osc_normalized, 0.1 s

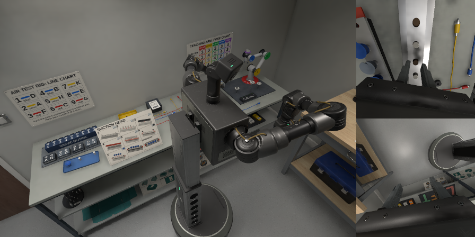R 493 -106 256, 0 0 -100, -100 10 0, 71. L 422 572 71, 0 0 -100, -34 -94 0, 28. Base. Camera -375 -651 1248, 25 68 -69, 91 -40 -7

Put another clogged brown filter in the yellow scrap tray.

[0.000, 0.000, 0.000, 0.000, 0.000, 0.000, -0.29, 0.001, 0.001, -0.033, 0.000, 0.000, 0.000, 0.50, 0.000, 0.000, 0.000]
